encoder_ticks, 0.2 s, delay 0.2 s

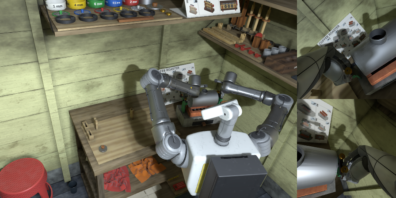R joints 79 67 -70 107 59 -85 85, 717 -314 230, -1 -1 -100, 90 -44 0, 22, tips 15 31 135, 27 70 135, 6 68 136, -11 46 60. L joints 113 36 -102 103 73 -66 103, 684 -33 229, -1 -1 -100, -100 -9 1, 23, tips 15 -30 134, 26 -69 136, 7 -69 136, -11 -47 60. Torso joints 654. Base. Camera -679 480 1202, 81 -14 -58, -12 -99 7
2949,2814,1251,3270,2722,1079,3012,22,15,31,135,27,70,135,6,68,136,-11,46,60,3330,2457,888,3223,2873,1296,3218,23,15,-30,134,26,-69,136,7,-69,136,-11,-47,60,654,0,0,2048

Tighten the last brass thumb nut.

2904,2886,1312,3223,2956,1379,2380,30,15,27,134,27,74,135,6,72,135,-11,46,60,3370,2294,880,3019,3109,1017,3580,28,15,-27,134,26,-73,136,7,-73,135,-11,-45,63,654,0,0,2048
